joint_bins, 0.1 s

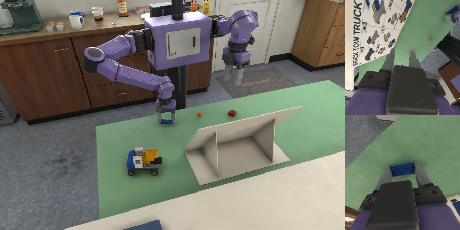R joints 99 59 55 131 -82 -79 -55, 357 -198 16, 0 0 -100, 48 88 0, 63. L joints 112 1 86 44 -26 -128 12, 591 9 332, 0 0 -100, -98 -20 0, 41. Torso joints 658. Base. Camera 1256 -487 787, -74 27 -62, 36 93 -3

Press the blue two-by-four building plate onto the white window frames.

137 133 135 133 145 116 129 139 128 128 128 128 128 128 128 110 129 128 128 128
